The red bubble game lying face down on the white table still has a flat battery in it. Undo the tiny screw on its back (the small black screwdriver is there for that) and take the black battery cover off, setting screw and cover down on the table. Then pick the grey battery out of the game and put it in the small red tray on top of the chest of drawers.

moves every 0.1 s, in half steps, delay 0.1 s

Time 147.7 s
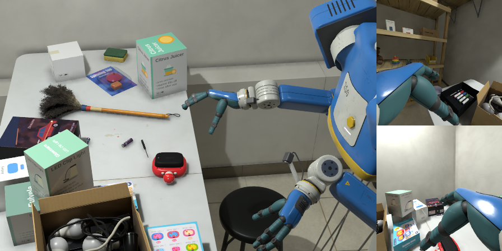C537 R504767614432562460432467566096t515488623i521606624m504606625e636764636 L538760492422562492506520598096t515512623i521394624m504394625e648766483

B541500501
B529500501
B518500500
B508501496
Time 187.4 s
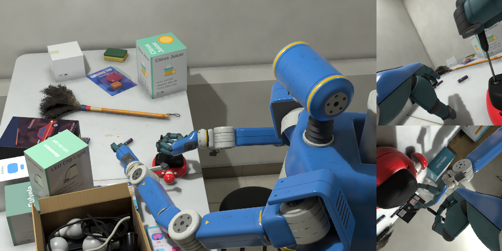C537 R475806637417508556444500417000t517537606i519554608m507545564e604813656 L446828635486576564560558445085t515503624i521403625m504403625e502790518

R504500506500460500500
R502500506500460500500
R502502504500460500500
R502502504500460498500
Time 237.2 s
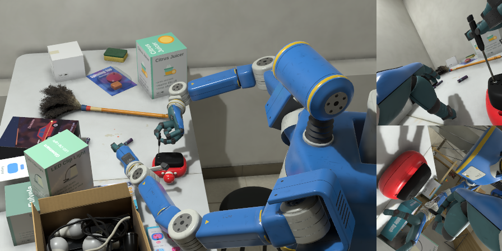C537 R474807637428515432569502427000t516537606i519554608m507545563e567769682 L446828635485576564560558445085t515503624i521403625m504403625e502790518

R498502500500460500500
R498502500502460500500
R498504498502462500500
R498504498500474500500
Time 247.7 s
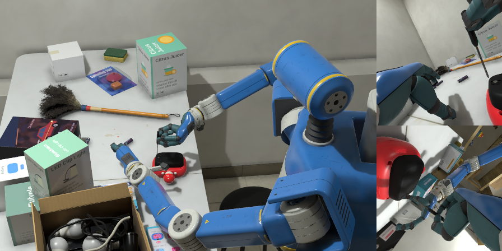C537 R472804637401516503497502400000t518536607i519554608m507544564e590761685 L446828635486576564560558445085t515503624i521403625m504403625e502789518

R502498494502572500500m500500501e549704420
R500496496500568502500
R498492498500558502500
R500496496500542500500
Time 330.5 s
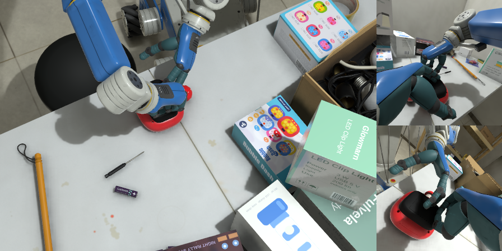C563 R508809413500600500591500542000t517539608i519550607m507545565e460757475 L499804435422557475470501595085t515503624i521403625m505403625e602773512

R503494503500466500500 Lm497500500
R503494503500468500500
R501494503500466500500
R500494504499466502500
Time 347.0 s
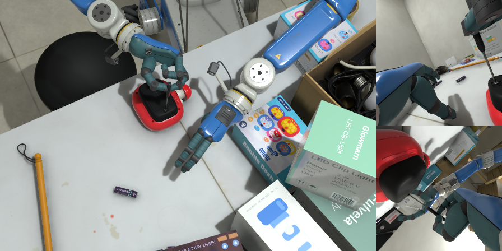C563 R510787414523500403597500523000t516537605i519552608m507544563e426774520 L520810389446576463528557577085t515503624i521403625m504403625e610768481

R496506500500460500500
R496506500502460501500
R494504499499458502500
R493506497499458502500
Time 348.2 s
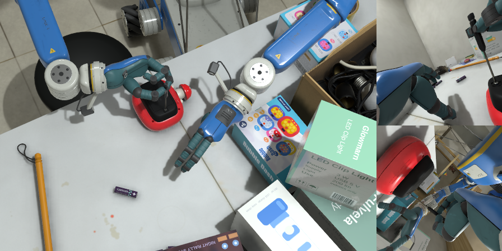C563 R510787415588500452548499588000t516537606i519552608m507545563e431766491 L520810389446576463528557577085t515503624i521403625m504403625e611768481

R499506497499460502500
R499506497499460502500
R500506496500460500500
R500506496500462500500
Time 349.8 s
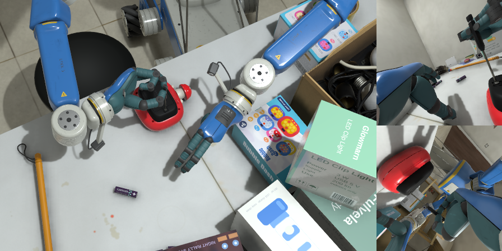C563 R509787415600500496504500600000t517537606i519552608m507545563e448767470 L520810389446576463528557577085t515503624i521403625m504403625e611768481

hold
hold
R503492503t504517492i504481484
R503486503t504513495i504484487m500500499
R501484503500506500500t503509497i503487490
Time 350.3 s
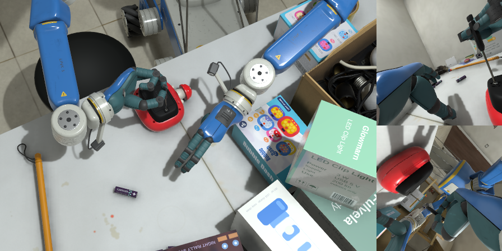C563 R509786415600500496504500600000t518537606i519552608m507545563e448767470 L520810389446576463528557577085t515503624i521403625m504403625e611768481

R503488503500514500500t502506498i502490492
R502492505501534498500t501505499i502492494
R501496507503552499500t500505499i501493495m500500501
R503496508503572499500t500504498i501494495
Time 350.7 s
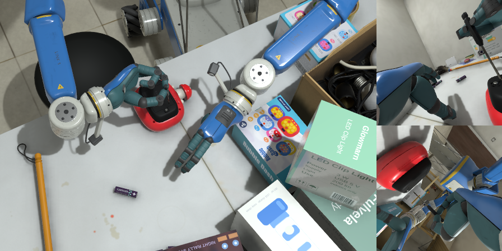C563 R510785415599500485515500599000t519535607i519552608m507545562e442766475 L520810389446576463528557577085t515503624i521403625m504403625e611768481

R505494509503586499500i501495496
R507496508503594499500t500504498
R508496506504596502500i501496497
R509496504504594502500m500499501
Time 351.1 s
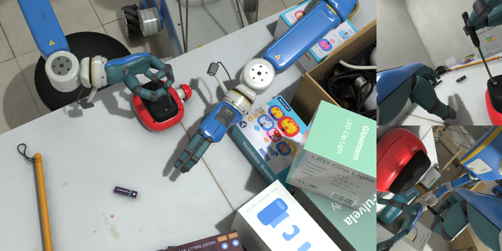C563 R510785414576501435565497576000t519535607i519552608m507545562e426764499 L520810389446576463528557577085t515503624i521403625m504403625e611768481

R507496503503592499500t500503499m500499502
R506496501503592499500
R506496501503590499500
R506496501502582501500m500500501
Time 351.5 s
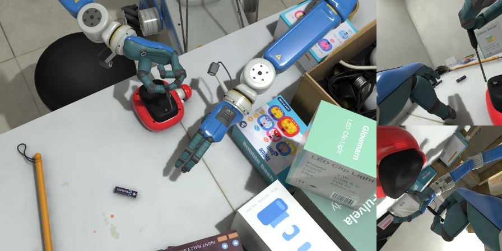C563 R509785413522503403597497522000t519534607i519552608m507544564e425771518 L520810389446576463528557577085t515503624i521403625m504403625e611768481

R504496500502562501500e562588504
R504496500502542501500m500500501
R502496501501524498500
R501496503501510498500
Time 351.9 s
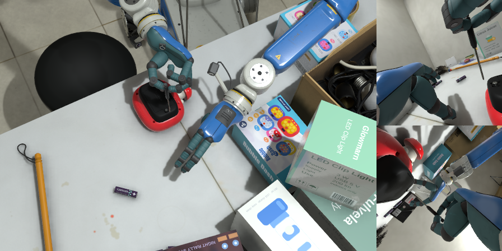C563 R508784412477505403597497477000t519534607i519552608m507544565e436789521 L520810389446576463528557577085t515503624i521403625m504403625e611768481

R501496503500504500500m500500501
hold
hold
hold
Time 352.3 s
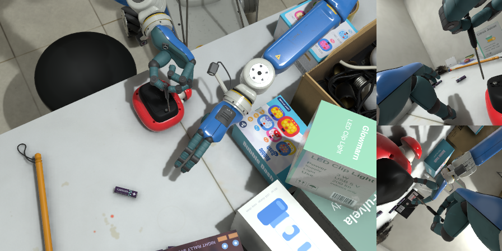C563 R508784412472505404596497472000t519534607i519552608m507544566e438791521 L520810389446576463528557577085t515503624i521403625m504403625e611768481

hold
R499500506503500503500
R496504509506500505500
R496506509506500505500
R497504507
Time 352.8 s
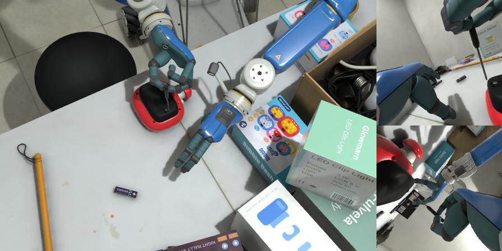C563 R507785413472507404596499472000t519534607i519552608m507544566e437790520 L520810389446576463528557577085t515503624i521403625m504403625e611768481

R500504504502500501500
R501504503
hold
R501500503t499503499
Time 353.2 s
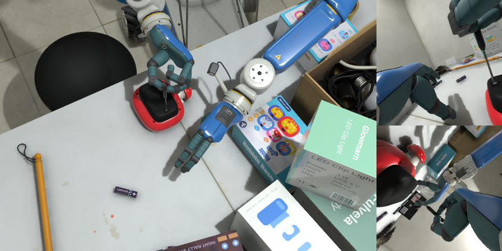C563 R507787413472508404596501472000t519534607i519552608m507544566e436789520 L520810389446576463528557577085t515503624i521403625m504403625e611768481

hold
hold
hold
R501504503t501509495i502491494m500500501
R501508503t502517490i504485489
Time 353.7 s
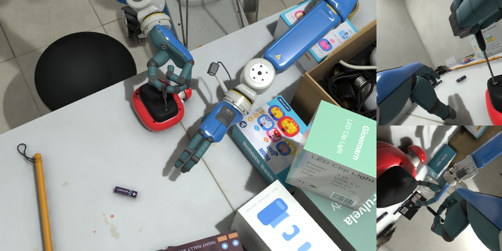C563 R507787413472508404596501472000t517534607i519552608m507544566e436789521 L520810389446576463528557577085t515503624i521403625m504403625e611768481

R501508503t503524484i505479483m500500499
R500506500502496501500i505479482m500500498
R498506499502484501500t504524484m500500497
R496506498500470500500m500501498
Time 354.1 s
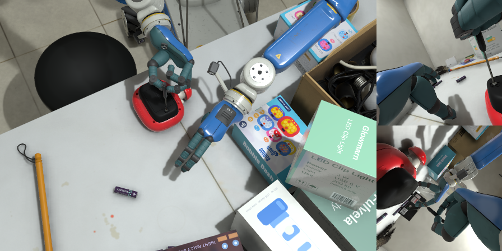C563 R507787414474508404597501474000t517535607i519552608m507544565e436789521 L520810389446576463528557577085t515503624i521403625m504403625e611768481

R494506499500464500500
R494506499502462501500
R494506499502460501500
R496506498500458500500
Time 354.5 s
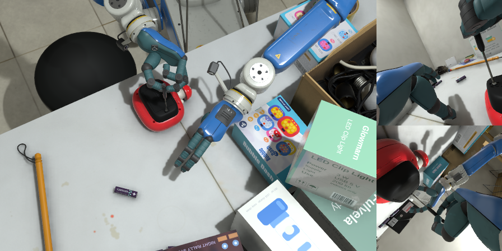C563 R508787414499508400600501499000t517535607i519552608m507545563e428778521 L520810389446576463528557577085t515503624i521403625m504403625e610768481

R496506498500460500500
R495506498500460500500
R495506498502460501500
R495508498502460501500
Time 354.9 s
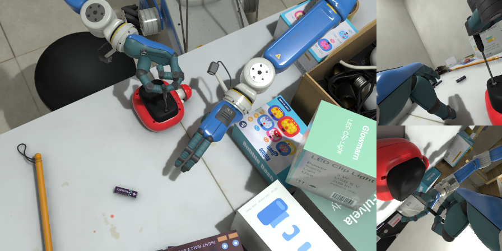C563 R508787413527508404596500527000t517535607i519552608m507545563e423767517 L520810389446576463528557577085t515503624i521403625m504403625e610768481

R496508498499460502500
R497506497500460500500
R497506497500460500500
R497506497500460500500
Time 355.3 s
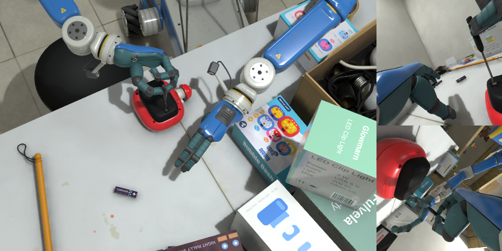C563 R508787413552508415585500552000t516536606i519553608m507545563e422761510 L520810389446576463528557577085t515503624i521403625m504403625e611768481

R497506497499460502500
R497506497499460502500
R497506497501460503500
R498506499502460501500
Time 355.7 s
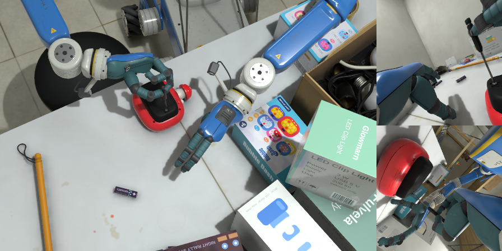C563 R508787413573507432568501574000t516536606i519553608m507545563e424759500 L520810389446576463528557577085t515503624i521403625m504403625e611768481

R499506497500460500500
R499506497499460502500t505521486i506478480m500500499
R499506497499460502500
R502506496499458502500
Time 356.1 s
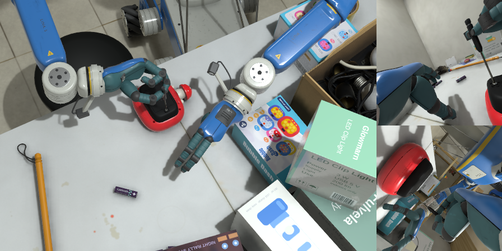C563 R508788413589508455545501589000t516537606i519552608m507545563e430761489 L520810389446576463528557577085t515503624i521403625m504403625e611768481

R503506497500460500500
R503506497502460501500
R502506496501460503500
R502506496499462502500
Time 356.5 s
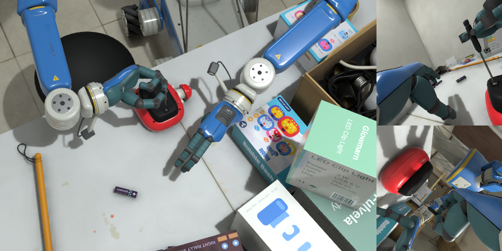C563 R509787413598508481519501598000t516537606i519552608m507545563e440764476 L520810389446576463528557577085t515503624i521403625m504403625e611768481

R503506499500474500500
hold
hold
hold
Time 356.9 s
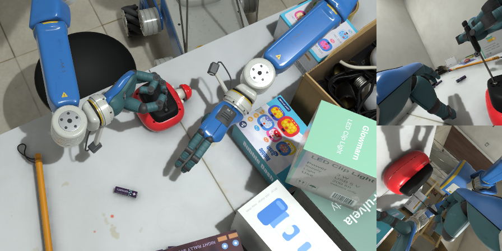C563 R509787413600507496504501600000t517537606i519552608m507545563e448764468 L520810389446576463528557577085t515503624i521403625m504403625e611768481

hold
R501502503
R503498503
R501496503
R502494501
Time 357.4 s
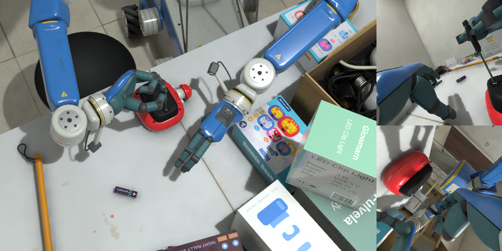C563 R509787414600508496504500600000t517537606i519552608m507545563e448764468 L520810389446576463528557577085t515503624i521403625m504403625e611768481

hold
R503494503
hold
hold
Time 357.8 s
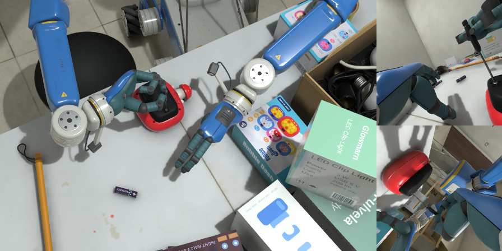C563 R509787413600508496504500600000t517537606i519552608m507545563e448764468 L520810389446576463528557577085t515503624i521403625m504403625e611768481

hold
R501490503t503518490i505481484
R501486503t502514493i504484487m500500499
R501486503499506502500t502510496i503488490
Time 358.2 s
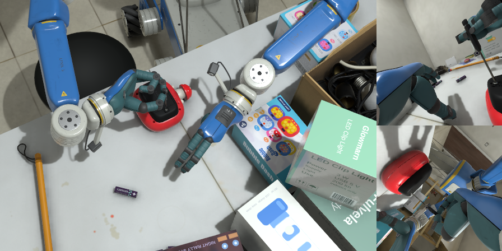C563 R509787414600508496504500600000t518536606i519552608m507545563e447764468 L520810389446576463528557577085t515503624i521403625m504403625e611768481

R502490505499514502500t501507498i502490493
R501492507499534502500t501505498i502492493
R503494508499552502500t501504499i501493494m500500501
R502496510499572502500i501493495
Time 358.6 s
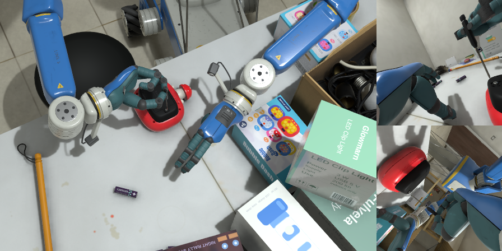C563 R509785413599509485515501599000t517535607i519552608m507545562e442762473 L520810389446576463528557577085t515503624i521403625m504403625e611768481

R503496512499586502500t501504499i502494496
R505496513499594502500i501495496 L501496503
R508496510499596502500
R509496509499594502500t500504499m500500501
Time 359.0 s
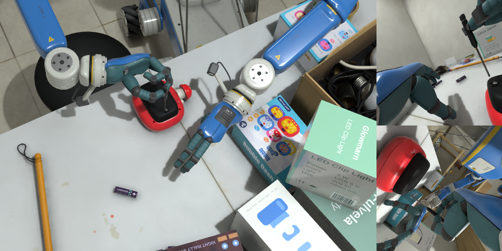C563 R509785413576510435565502576000t518535607i520552608m507545563e425756497 L520810389446576463528557577085t515503624i521403625m504403625e611768481

R508498506498592504500t500503499i501495497
R508498506498588504500m500499502
R506496505499586502500
R505496502499580502500i501496497
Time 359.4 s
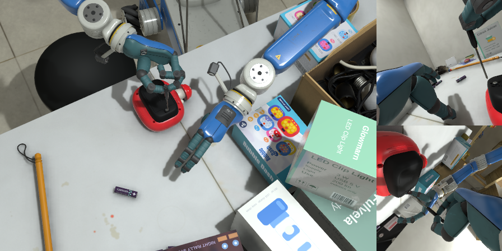C563 R509785412522511403597504523000t518534607i519552608m507545564e421761513 L520810389446576463528557577085t515503624i521403625m504403625e611768481

R505496502499564502500
R505496502499546502500m500500501
R503496503500526500500
R501496503500512500500
